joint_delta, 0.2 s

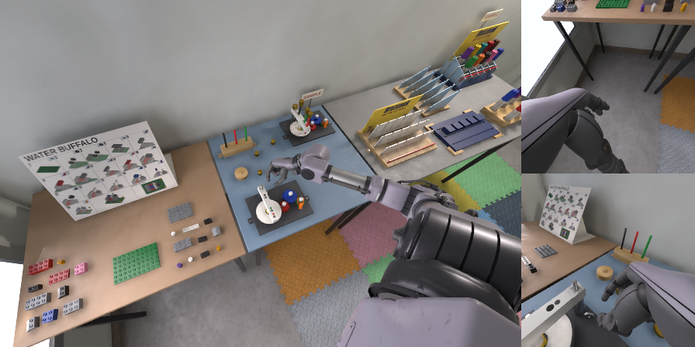R joints -20 45 104 56 -40 23, 407 -410 84, 3 46 -89, 98 -17 -5, 9, tips 15 29 124, 22 63 125, 5 44 74, -11 40 66, -27 38 59. L joints -62 26 133 20 -56 35, 77 288 52, -41 -34 -84, -86 -17 49, 96, tips 15 12 123, 26 -105 124, 5 -106 125, -16 -106 122, -40 -102 103. Torso joints 540. Base. Head -53 60. Camera 200 -53 855, 30 -40 -87, -80 -60 0

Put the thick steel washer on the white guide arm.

R524436469471483457499t500500500i500499500m500500500r500500500l500500500 L501499500501500499500 B500500500
